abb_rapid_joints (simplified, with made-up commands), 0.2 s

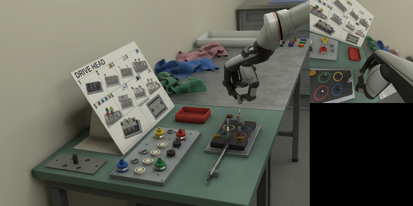R joints 59 -6 119 2 34 -26, 367 -433 102, 1 -3 -100, 65 -76 2, 0, tips 24 50 154, 26 81 156, 9 62 90, -14 59 80, -31 59 73. Torso joints 357. Base. Camera 444 875 599, 15 -93 -35, -99 -12 -9
MoveAbsJ [59.0,-6.2,119.0,1.7,34.2,-25.5], v10, fine, tool0;
g_MoveTo 0.5;
Set_thumb [24.4,49.8,153.9];
Set_index [25.7,81.0,156.5];
Set_middle [8.9,62.3,90.4];
Set_ring [-14.0,58.7,80.4];
Set_little [-30.8,59.0,73.2];
Set_torso [357.2];
Set_base [0.0,0.0,0.0];

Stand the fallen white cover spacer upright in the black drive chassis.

MoveAbsJ [53.6,-11.5,122.6,-6.1,35.4,-14.6], v300, fine, tool0;
g_MoveTo 0.0;
Set_thumb [25.6,55.6,151.9];
Set_index [26.6,75.1,153.5];
Set_middle [8.9,63.7,89.9];
Set_ring [-14.7,60.1,79.8];
Set_little [-30.5,59.4,72.4];
Set_base [-0.1,-0.1,0.0];
